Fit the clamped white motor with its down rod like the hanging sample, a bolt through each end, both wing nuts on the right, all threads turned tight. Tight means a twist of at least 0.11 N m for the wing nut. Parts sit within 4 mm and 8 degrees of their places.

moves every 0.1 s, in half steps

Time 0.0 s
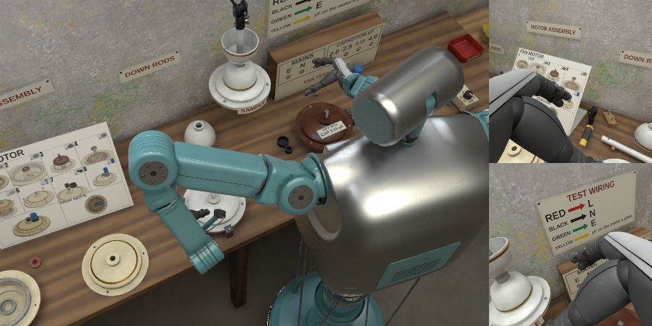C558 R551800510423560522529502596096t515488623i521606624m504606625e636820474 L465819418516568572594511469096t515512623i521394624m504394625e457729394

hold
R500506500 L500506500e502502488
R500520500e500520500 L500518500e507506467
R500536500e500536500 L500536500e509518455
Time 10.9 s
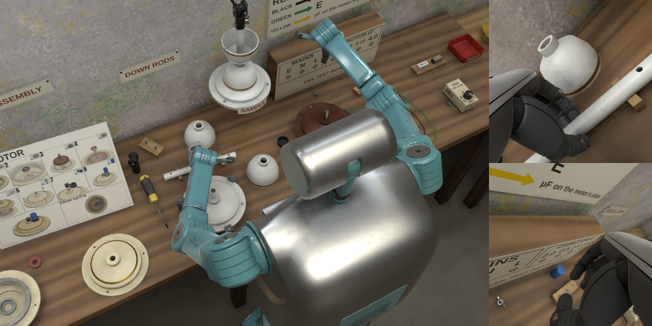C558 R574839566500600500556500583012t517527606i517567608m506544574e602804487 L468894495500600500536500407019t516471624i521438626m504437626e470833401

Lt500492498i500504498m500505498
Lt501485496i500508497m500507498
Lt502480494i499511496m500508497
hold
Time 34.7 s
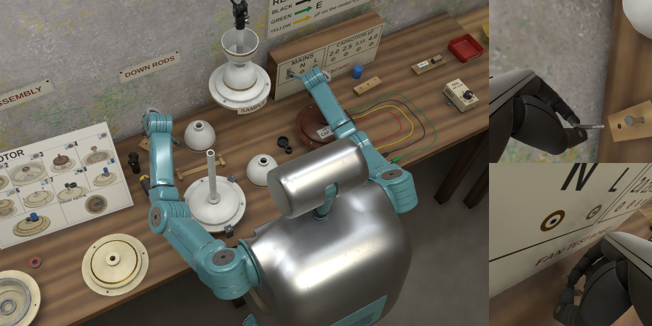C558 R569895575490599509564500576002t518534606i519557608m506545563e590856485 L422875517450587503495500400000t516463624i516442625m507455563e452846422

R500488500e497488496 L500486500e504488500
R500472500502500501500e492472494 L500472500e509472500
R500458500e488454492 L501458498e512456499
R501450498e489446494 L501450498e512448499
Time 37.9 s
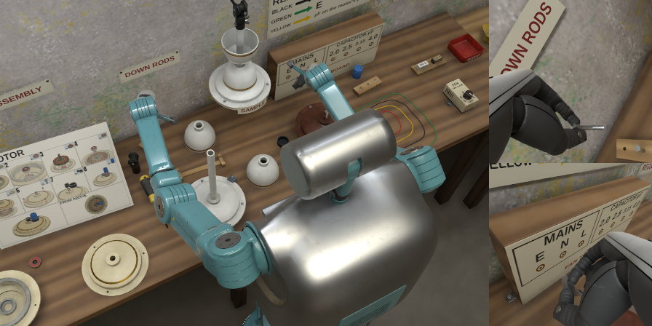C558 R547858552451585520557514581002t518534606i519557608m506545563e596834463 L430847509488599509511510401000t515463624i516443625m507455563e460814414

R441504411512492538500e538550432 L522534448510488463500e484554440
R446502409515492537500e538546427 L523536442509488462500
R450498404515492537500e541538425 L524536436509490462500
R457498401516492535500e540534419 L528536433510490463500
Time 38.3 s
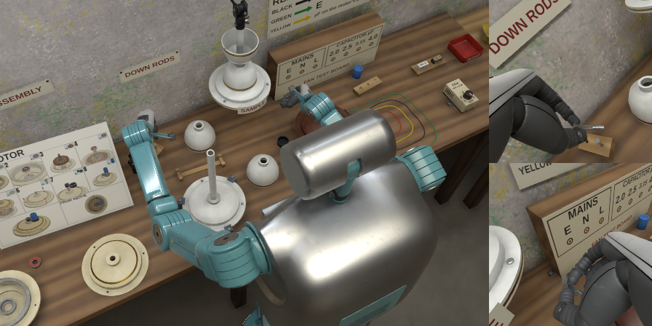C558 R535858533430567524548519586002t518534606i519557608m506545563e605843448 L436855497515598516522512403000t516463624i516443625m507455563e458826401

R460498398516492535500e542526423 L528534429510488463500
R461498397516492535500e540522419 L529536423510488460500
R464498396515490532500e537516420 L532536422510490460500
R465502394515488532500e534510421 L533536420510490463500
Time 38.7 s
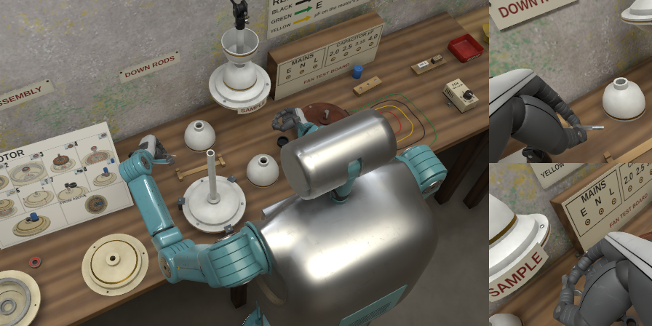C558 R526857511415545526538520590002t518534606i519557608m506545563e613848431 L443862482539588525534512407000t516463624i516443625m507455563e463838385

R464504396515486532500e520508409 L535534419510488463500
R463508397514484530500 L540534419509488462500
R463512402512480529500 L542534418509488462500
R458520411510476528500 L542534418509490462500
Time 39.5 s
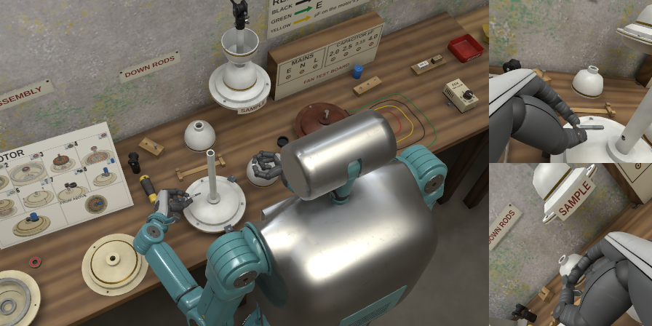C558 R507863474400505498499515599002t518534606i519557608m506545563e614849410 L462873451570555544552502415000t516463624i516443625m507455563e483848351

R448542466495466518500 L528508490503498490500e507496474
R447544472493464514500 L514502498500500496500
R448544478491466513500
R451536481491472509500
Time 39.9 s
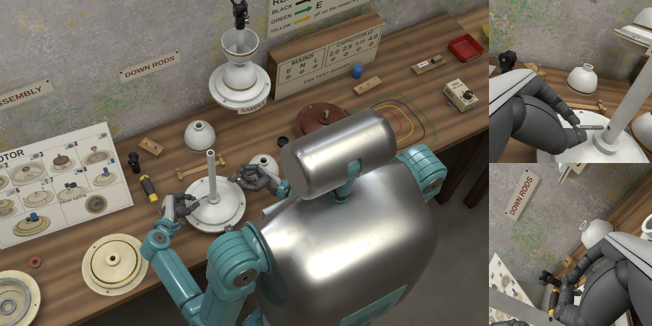C558 R496871466404493473473518594002t518534606i519557608m506545563e609850424 L466874450572552546553500415000t516463624i516443625m507455563e484848348

R453528482493478505500t501503499i501495497
R461516484496486503500
R474506489497494501500
R488502494
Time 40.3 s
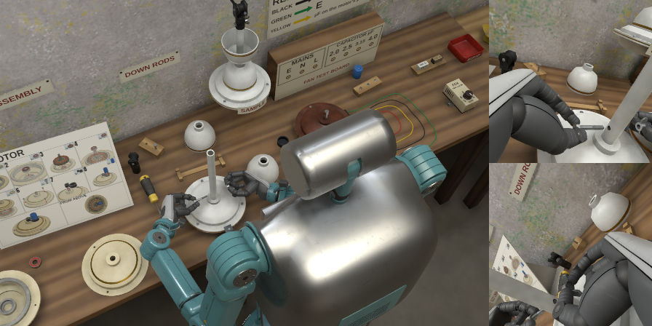C558 R489875463408488464462521590002t519534606i519557608m506545563e602849431 L466874450572552546553500415000t516463624i516443625m507455563e484848348

hold
hold
hold
L502502501
L504504505502502496500
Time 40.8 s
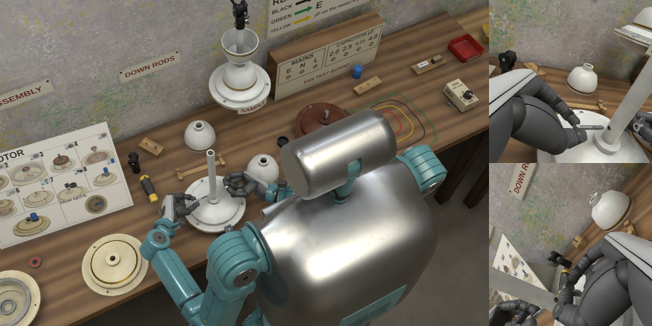C558 R488875462408489464462521590002t519534606i519557608m506545563e601849430 L466874450572552546553500415000t516463624i516443625m507455563e484848348

L506504505503504495500
L508504506503504495500
L510502507502504496500
L510502507
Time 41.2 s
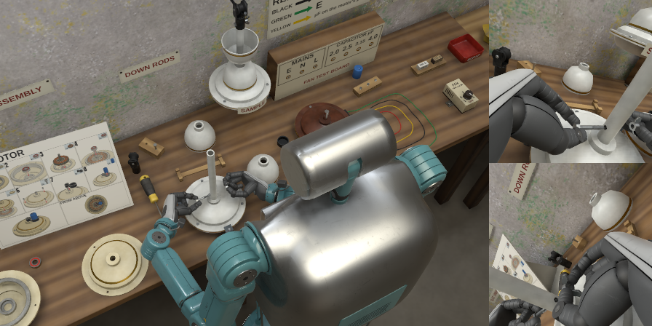C558 R488875462408489464462521590002t519534606i519557608m506545563e601849430 L467875451575549544551500414000t516463624i516443625m507455563e483848349

L511500506
L511500506
L512500504
L511500506
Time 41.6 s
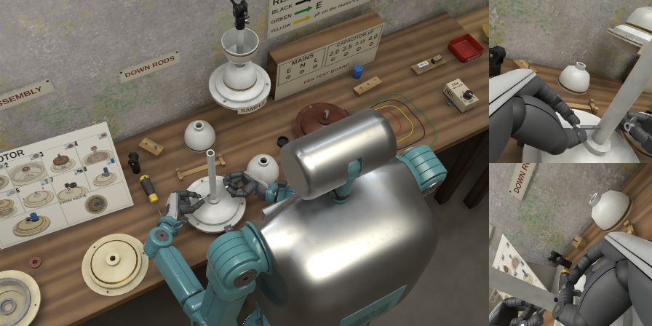C558 R488875462408489464462521590002t519534606i519557608m506545563e601849430 L470875452576548544551500414000t516463624i516443625m507455563e484848350

L511500506e496498495
L511500506e492498494
L509500505e496498495
L511500506e497500496
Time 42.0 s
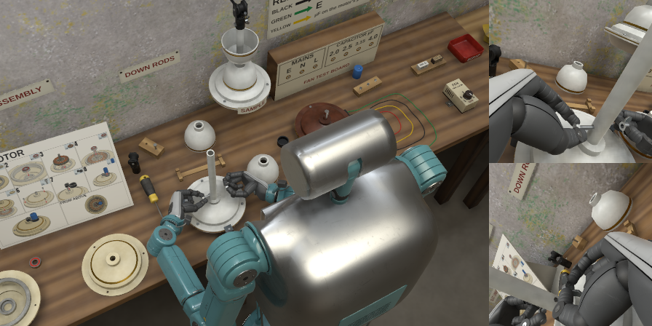C558 R488875462408489464462521590002t519534606i519557608m506545563e601849430 L472875453576548544551500414000t516463624i516443625m507455563e484848349

L511500506e497500496
L511502506e501500498
L509500505
L511500506
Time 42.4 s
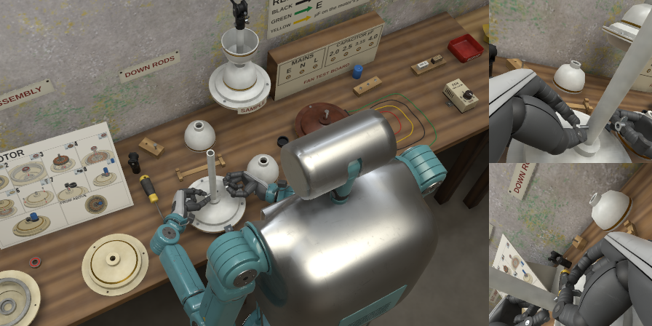C558 R488875462408489464462521590002t519534606i519557608m506545563e601849430 L474875454575548544551500414000t516463624i516443625m507455563e484848349

L512500506
L511500506
L511498506
L511500506
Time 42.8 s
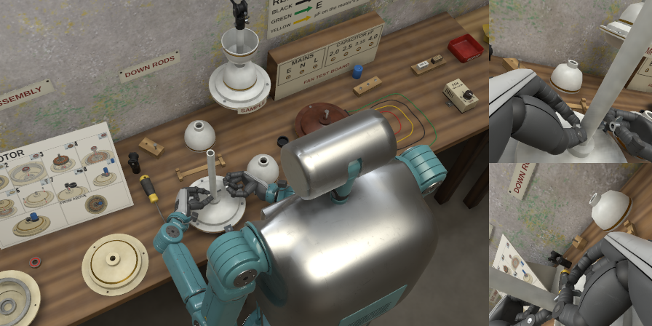C558 R488875462408489464462521590002t519534606i519557608m506545563e601849430 L476875455575548544551500414000t516463624i516443625m507455563e485848349

hold
hold
L500500500
hold
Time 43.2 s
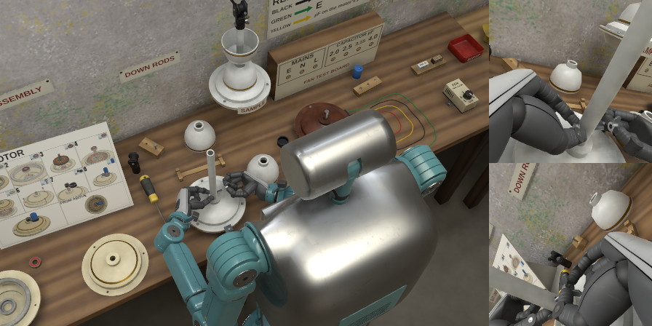C558 R488875462408489464462521590002t519534606i519557608m506545563e601849430 L476875456575548544551500414000t515463624i516443625m507455563e485848350

hold
hold
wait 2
R498500499
R495502497
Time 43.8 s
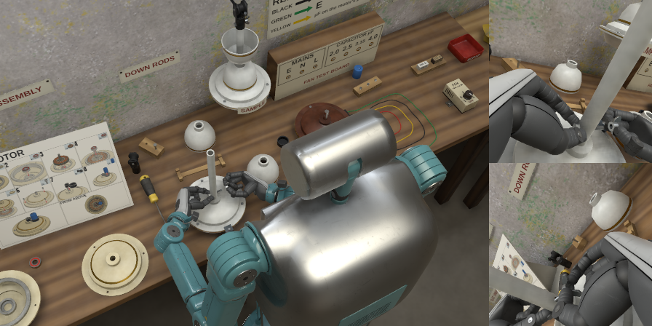C558 R488875462408489464462521590002t519534606i519557608m506545563e601849430 L476875456576548544551500414000t515463624i516443625m507455563e485848350

R493502496
R493502496501500498500
R491502495
R489502494
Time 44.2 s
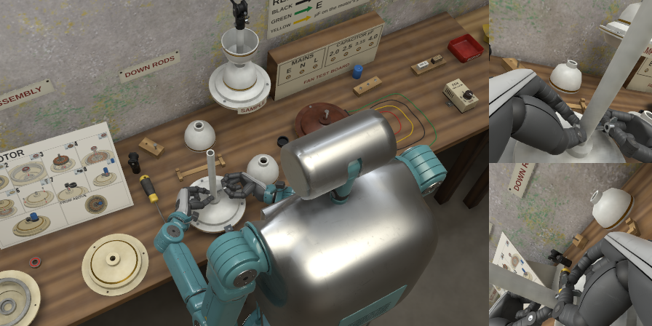C558 R486875461407489464462521590002t519534606i519557608m506545563e600849430 L476875456576548544551500414000t515463624i516443625m507455563e485848350

R489502494
R491500495
R491500495500498500500
R489500494
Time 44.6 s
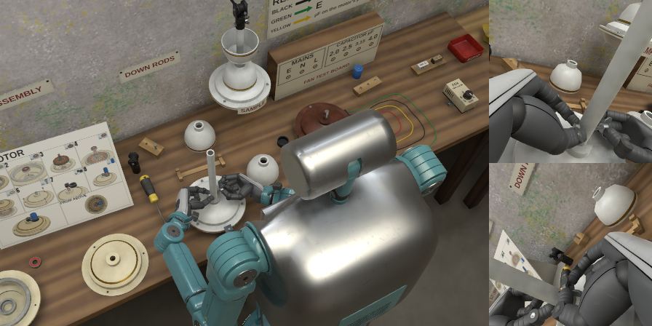C558 R484876460408489463462521590002t519534606i519557608m506545563e598849430 L476875456576548544551500414000t515463624i516443625m507455563e485848350

R489500494
R489500494
R489500494
R491500495
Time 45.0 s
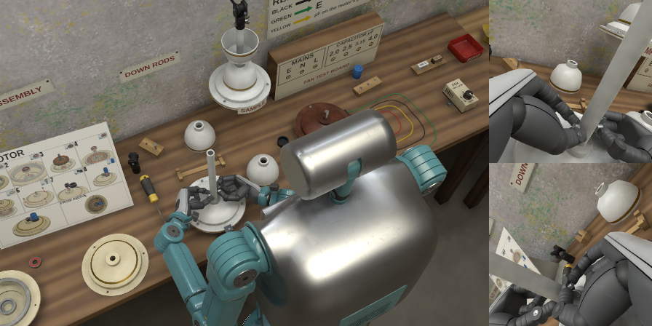C558 R482876459408489463461521590002t519534606i519557608m506545563e595849429 L476875456575548544551500414000t515463624i516443625m507455563e485848349

R500500500 L500500500
hold
hold
hold
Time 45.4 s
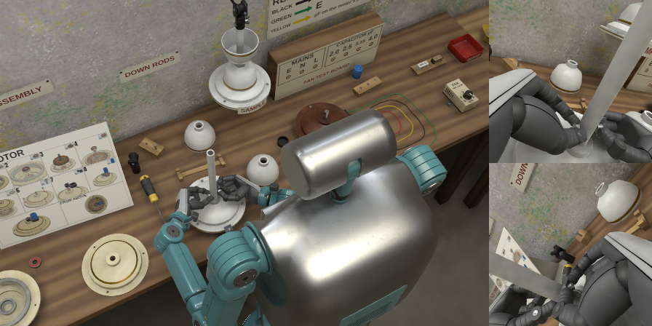C558 R482876459408489463461521590002t519534606i519557608m506545563e595849429 L476875455576548544551500414000t515463624i516443625m507455563e485848349

hold
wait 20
Lt503486495
hold
hold
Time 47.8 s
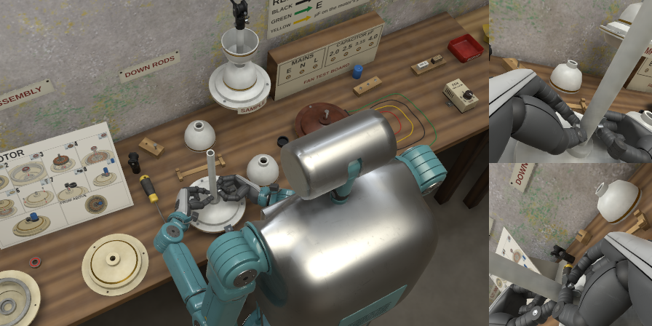C558 R482876459408489463461521590002t519534606i519557608m506545563e595849429 L476875455576548544551500414000t516463624i516443625m507455563e485848349

hold
Rt499503499i500496498
Rt500501500i500499500
Rt500499500i500501500
Rt500498500i500501500
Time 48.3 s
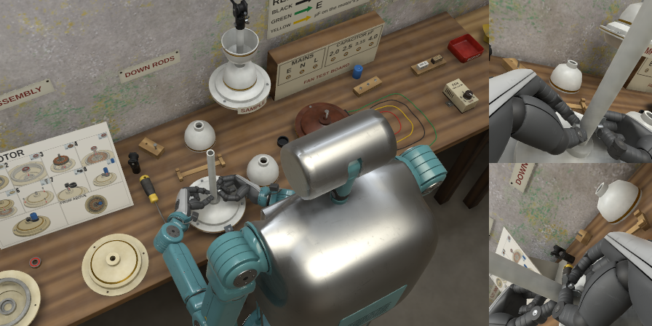C558 R482876459408489463461521590002t519533606i518557608m506545563e596849429 L476875455576548544551500414000t516463624i516443625m507455563e485848349

Rt500498500i500502500
Rt500497500i500502500
Rt500494501i500507499m500500502
Rt499497500i499507500m500499505
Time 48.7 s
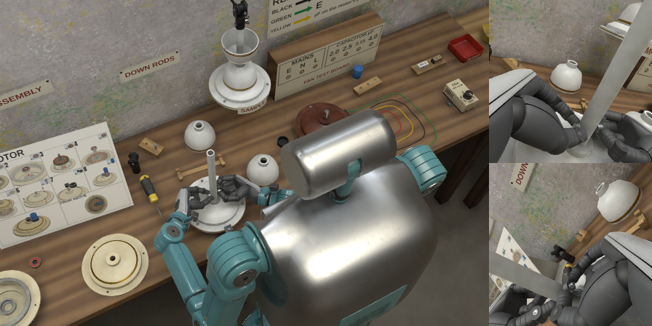C558 R482876459408489463461521590008t519530607i518561608m506545563e595849429 L476875455576548544551500414000t516463624i516443625m507455563e485848349

Ri499505500m500500506
Rm500500506
Rm500500506
Rm500499505
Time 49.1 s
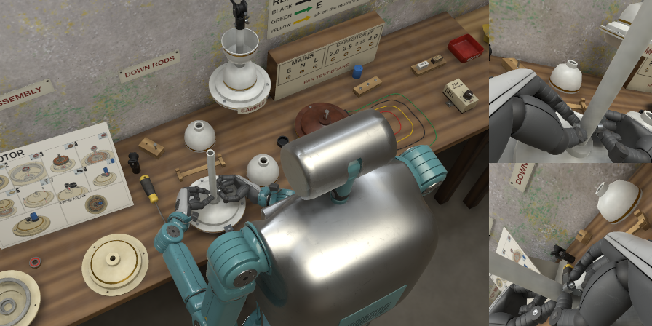C558 R482876459408489463461521590012t518528606i517566608m506544571e595849429 L476875455576548544551500414000t516463624i516443625m507455563e485848349

hold
hold
R502500501
R509500505
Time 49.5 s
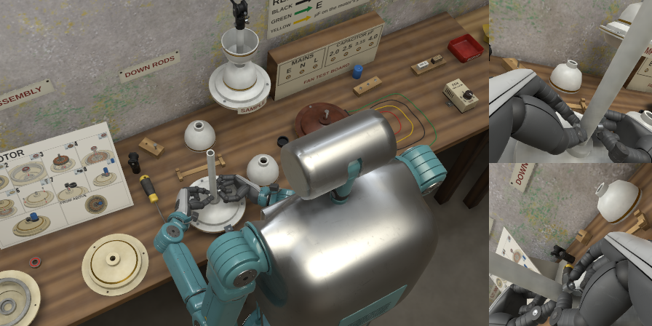C558 R482876459408489463461521590011t518528606i517566608m506543574e596849429 L476875455576548544551500414000t516463624i516443625m507455563e485848349

R520500508501502498500
R530498511502506492500
R536498514501512485500
R534496513502518479500
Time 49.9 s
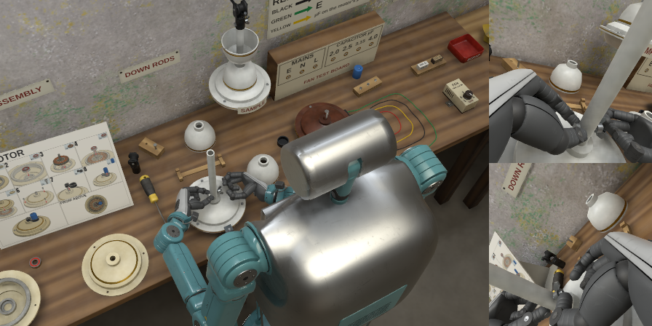C558 R489876462405497468469523592011t518528606i517566608m506543574e602849428 L476875455576548544551500414000t516463624i516443625m507455563e485848349

R532496508504520475500
R530494507505522473500
R529496508505522473500
R523496508503520477500 Lt501487495i502513495
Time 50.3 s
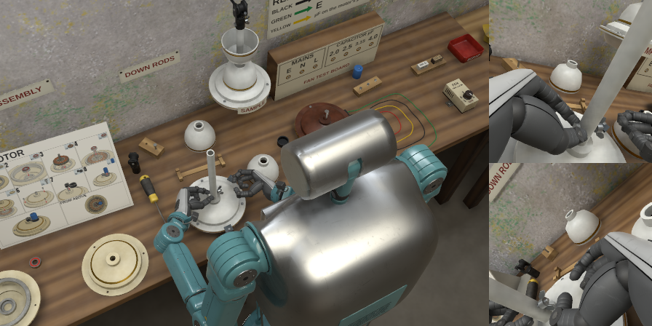C558 R495875464403516484488524596011t518528606i517566608m506543574e608850420 L476875455576548544551500414000t516463624i516443625m507455563e485848349

R516498504501514485500
R508498502502508492500
hold
R502500501500500500500
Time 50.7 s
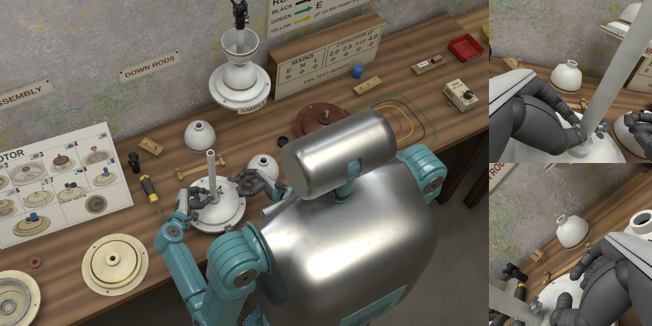C558 R496875465403522489494524597011t518528606i517566608m506543574e608850415 L476875456576548544551500414000t516463624i516443625m507455563e485848349

R500500500
hold
Rt503502501i500503501m500500501
Rt523513502i498519508m499500514
Rt542531496i500545509m497529546
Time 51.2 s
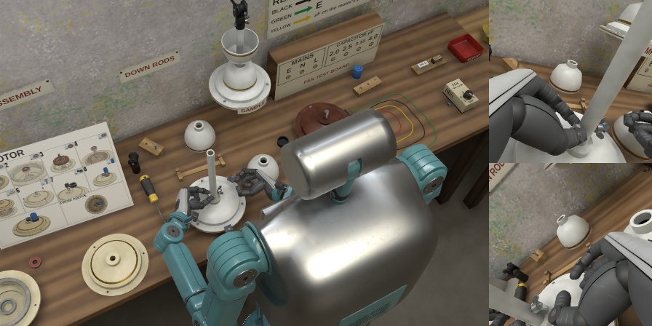C558 R496875465403522488494524597011t524531608i517571611m506543578e609850415 L476875456576548544551500414000t516463624i516443625m507455563e485848349

Rt544548483i503566492m497582544
Rt524556470i507552485m499602515
Rt498550468i509531481m501578486
Rt488530479i507511491
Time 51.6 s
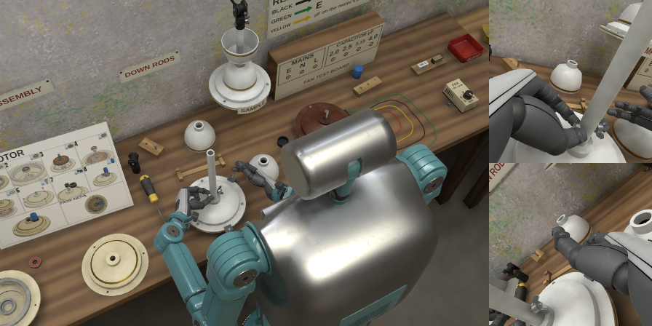C558 R496875465403522488494524597033t569591582i522637603m504640614e609850415 L476875456576548544551500414000t516463624i516443625m507455563e485848349

Rt489512493i503501500m500507494
Rt497494506i495477519m499481511
Rt495479513i491445529m499433515
Rt485465513i492424522m501404483
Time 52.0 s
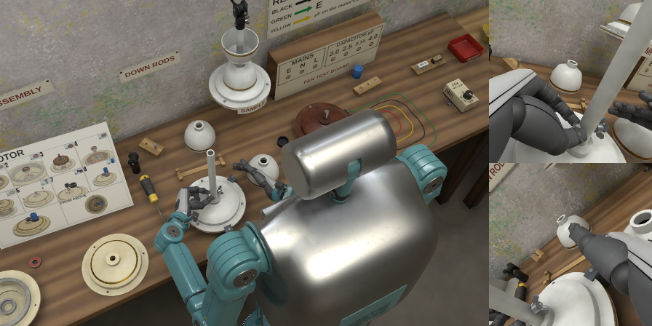C558 R496875465403522488494524597009t557595582i520618618m503622622e609850415 L476875456576548544551500414000t516463624i516443625m507455563e485848349

Rt472457503i497432507m503422458
Rt471462494i500460498m502463457
Rt479474494i501485497
Rt491489496m500498493
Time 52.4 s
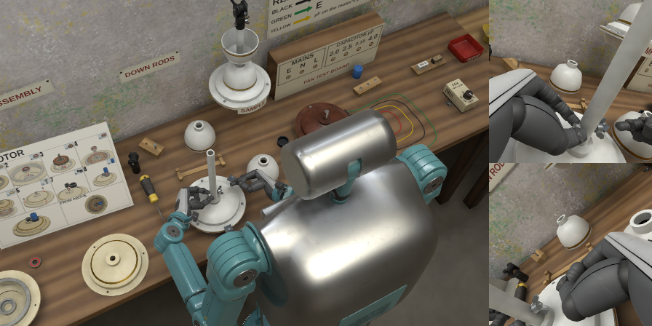C558 R496875465403522488494524597000t527549583i516554626m506544580e609850415 L476875456576548544551500414000t516463624i516443625m507455563e485848349

Rt495496498i501496499m500499494
R491494491i500497499m500500496
R477482475t497498499
R466480466
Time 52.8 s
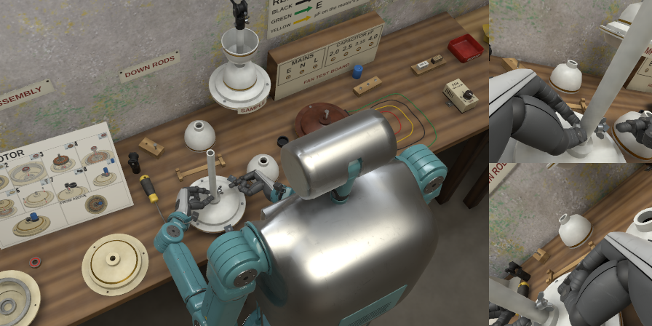C558 R494874463403522488494524597000t522545581i517549625m506544575e607850414 L476875456576548544551500414000t516463624i516443625m507455563e485848349

R465488473t499499499
R473498483
hold
R492498507
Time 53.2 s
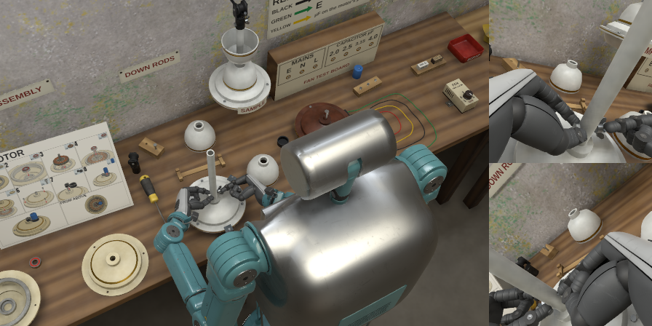C558 R489872459403522488494524597000t521544580i517548625m506544575e602850410 L476875456576548544551500414000t516463624i516443625m507455563e485848349

R490496524e493502530
R484504530e488502536
R485522528i500498500
R492534516i500499500
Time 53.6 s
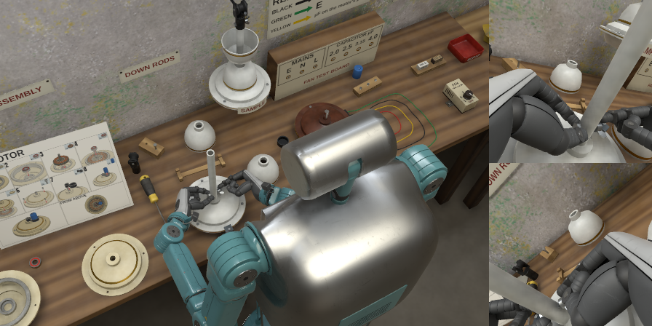C558 R486874464403521488493524597000t521544580i518545623m506544575e599850415 L476874455575548544551500414000t517463624i516443625m507455563e485848349

R503542495i500502501
R514532473i499503501e506500476 Lt499487496i502513495
R520512461i499504501e523500474
R518486464e528500481
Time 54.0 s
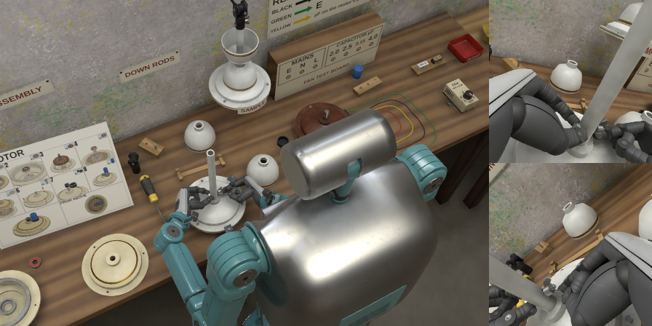C558 R488879460403522488494524597000t521544580i517549625m506544575e600850412 L476875456576548544551500414000t516463624i516443625m507455563e485848349

R513466475e526500493
R501458494e518500514
R490460515i500503501
R482476534
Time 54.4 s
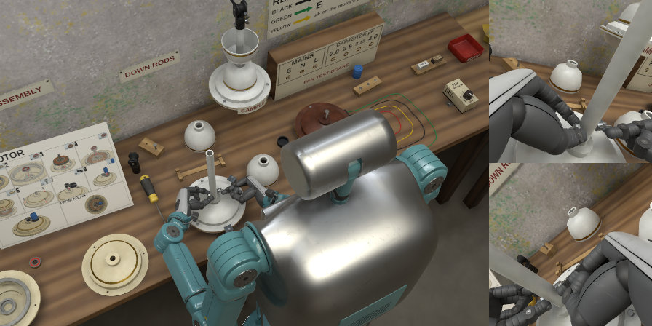C558 R489872458403522488494524597000t521544580i517547624m506544575e603850413 L476875455576548544551500414000t516463624i516443625m507455563e485848350

R479498541i499504501
R483524532i499503501
R492540516i499504501
R503544495
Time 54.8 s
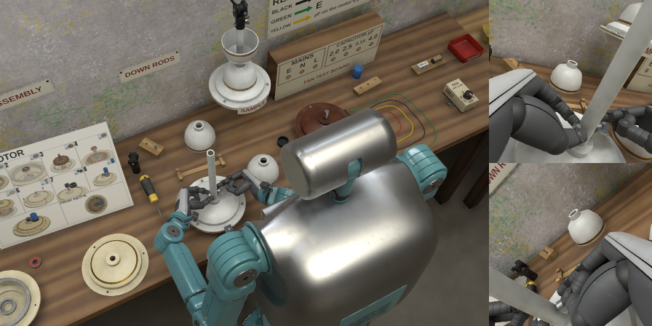C558 R485875464403521488493524597000t521544580i517547624m506544575e599850418 L476874456576548544551500414000t516463624i516443625m507455563e485848349

R514536473i499504501
R519514463i499505501
R518488460
R511468474
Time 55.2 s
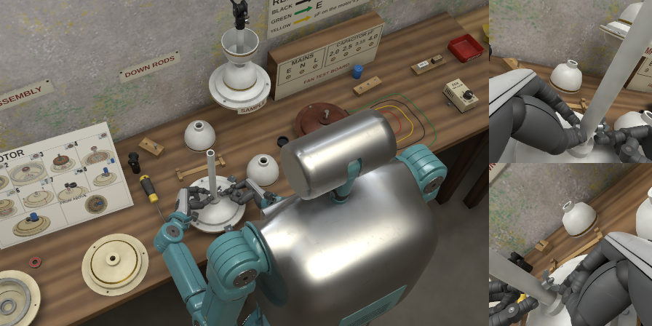C558 R489879458403522488494524597000t521544580i517549625m506544575e601850410 L476875456576548544551500414000t515463624i516443625m507455563e485848350

R503456495e519502515
R492460516e508504536
R483474532e492502546
R481496537
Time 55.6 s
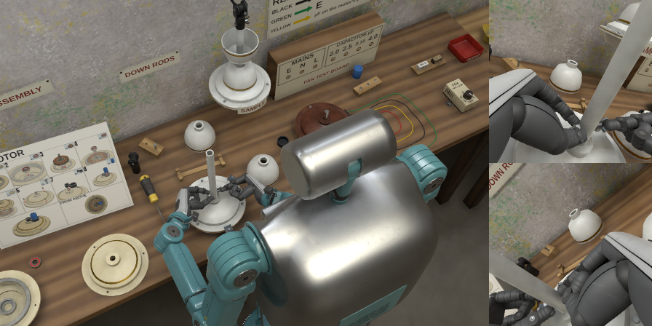C558 R488871460403522488494524597000t521544580i517547624m506544575e603850415 L476875455576548544551500414000t516463624i516443625m507455563e485848349

R482522534
R491538518i499505502
R502544496
R512536477i499505501
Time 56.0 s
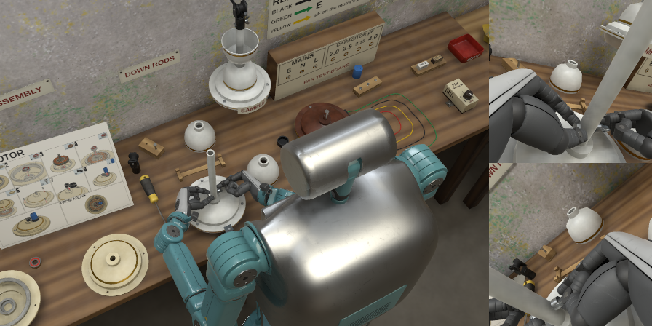C558 R486877464403521488494524597000t521544580i517549625m506544575e599850416 L476875456576548544551500414000t516463624i516443625m507455563e485848349

R518516462
R518490462i500499500
R514468473i500497500
R504458493i500497499
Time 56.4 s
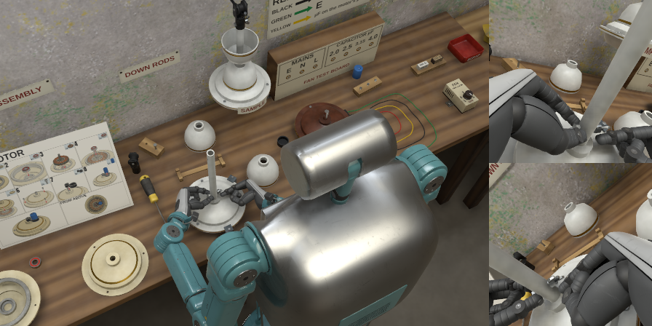C558 R489877457403522488494524597000t521544580i517551625m506544575e602850409 L476875455576548544551500414000t515463624i516443625m507455563e485848349

R493460514i501497499
R483476529e493502544
R480496539i500499500
R482520535i500499500
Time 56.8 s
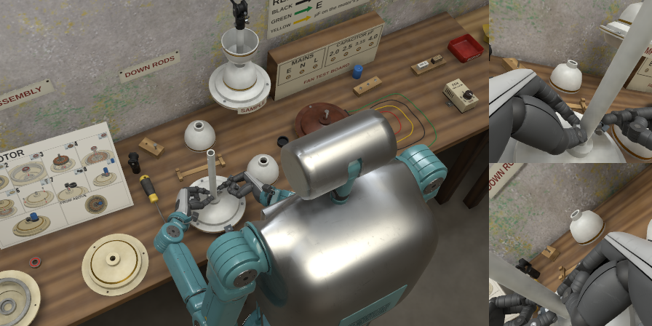C558 R486872461403522488494524597000t521544580i518546624m506544575e601850417 L476875455576548544551500414000t516464624i516443625m507455563e485848349

R489538521i500499500
R501544498i499503501
R513536475i499504501
R519518463i499504501e515500467
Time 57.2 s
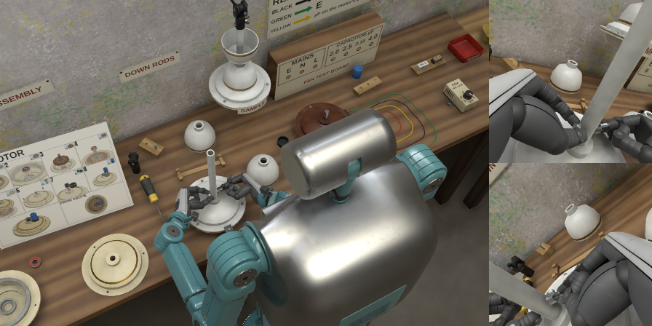C558 R486879462403522488494524597000t521544580i517547624m506544575e598850414 L476875456576548544551500414000t516463624i516443625m507455563e485848349

R518492460i499503501e528500476
R513470471i499504501
R505456491i499503501
R492458512i500501500
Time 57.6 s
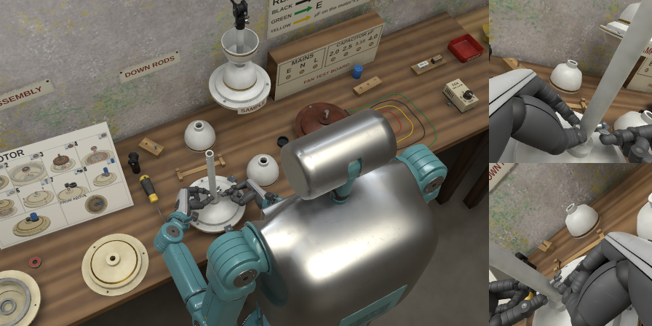C558 R489875457403522488494524597000t521544580i517550625m506544575e603850412 L476875455576548544551500414000t515463624i516443625m507455563e485848350

R483472532 Lt501486495
R480492539i500499500
R482520535
R489536521
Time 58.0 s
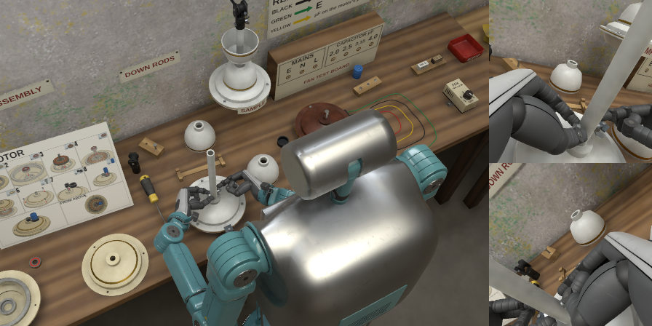C558 R485873463403521488494524597000t521544580i517547624m506544575e600850419 L476874455575548544551500414000t516463624i516443625m507455563e485848349

R500544500i500501500
R511536479i500501500
R518518464i500502501
R518494466e523500474
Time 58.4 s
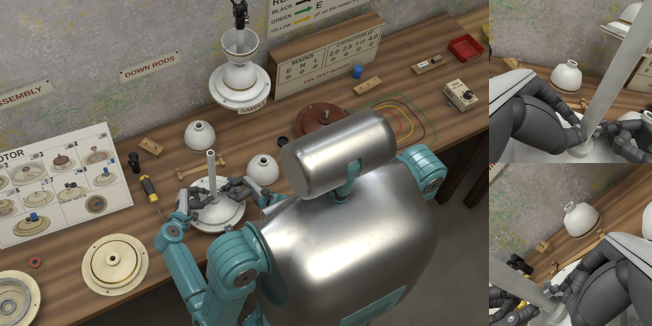C558 R487879460403522488494524597000t521544580i517550625m506544575e599850413 L476875455576548544551500414000t516463624i516443625m507455563e485848349

R513474475i499503501
R506470488i500499499
Ri500497499
Ri500497499
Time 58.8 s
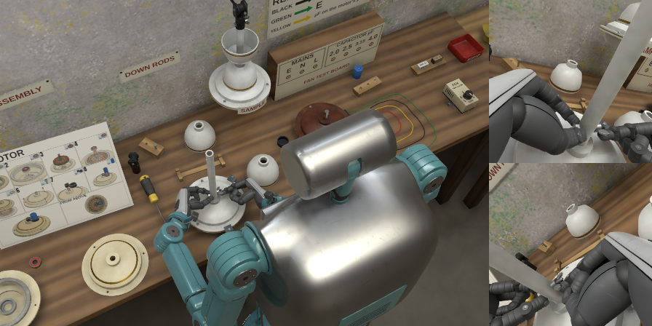C558 R489875457403522488494524597000t521544580i516553626m506544575e603850412 L476875455576548544551500414000t515463624i516443625m507455563e485848349

Ri501495499
hold
Lt502483494i503517494
Ri501494498 L504500502t503474489i505526488
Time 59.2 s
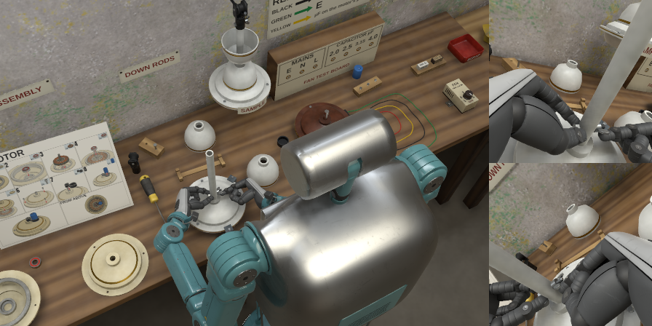C558 R489875457403522488494524597000t521544580i517551626m506544575e603850412 L476875455576548544551500414000t515463624i516443625m507455563e485848349

Ri501493497 L505500503t504470486i506529485
Ri501494498 Li506530485
hold
Ri500498499 Li506530484
